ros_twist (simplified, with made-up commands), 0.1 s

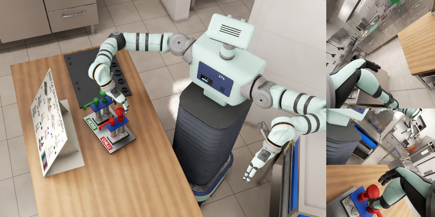R 461 -257 245, 0 0 -100, -1 100 0, 49, tips 15 7 104, 17 69 105, 3 69 105. L 418 375 365, 0 0 -100, -100 0 0, 81, tips 13 10 103, 18 -89 104, 3 -90 105. Base. Camera 1137 425 1544, -49 -33 -81, -62 78 6

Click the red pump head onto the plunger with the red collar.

right_twist: {linear: {x: 0.077, y: -0.211, z: 0.039}, angular: {x: 0.00, y: 0.00, z: 0.00}}
right_gripper: {position: 0.061}
right_thumb: {thumb_x: -0.011, thumb_y: 0.004, thumb_z: 0.004}
right_index: {index_x: 0.010, index_y: -0.009, index_z: 0.002}
right_middle: {middle_x: 0.000, middle_y: -0.014, middle_z: 0.001}
left_twist: {linear: {x: -0.001, y: 0.003, z: 0.000}, angular: {x: 0.00, y: 0.00, z: 0.00}}
left_gripper: {position: 0.081}
left_thumb: {thumb_x: 0.000, thumb_y: 0.000, thumb_z: 0.000}
left_index: {index_x: 0.000, index_y: 0.000, index_z: 0.000}
left_middle: {middle_x: 0.000, middle_y: 0.000, middle_z: 0.000}
cmd_vel: {linear: {x: 0.000, y: 0.000}, angular: {z: 0.00}}
